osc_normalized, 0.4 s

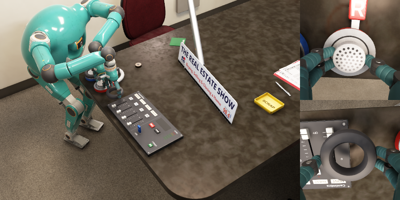R 589 -240 80, 1 1 -100, -88 47 0, 85, tips 0 -55 145, 12 47 146, -12 47 146. L 445 -167 32, 0 0 -100, 88 -47 0, 45, tips 0 31 145, 12 -31 147, -12 -31 146. Base. Camera 1464 -1313 1215, -39 64 -66, 87 48 -5

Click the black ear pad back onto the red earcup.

[0.000, 0.000, 0.000, 0.000, 0.000, 0.000, -0.11, 0.000, 0.000, 0.000, 0.000, 0.000, 0.000, 0.000, 0.000, 0.000, -0.001, 0.000, 0.051, 0.000, 0.000, 0.000, 0.17, 0.000, 0.135, 0.028, 0.000, -0.111, 0.017, 0.000, -0.108, 0.016, 0.000, 0.000, 0.000]
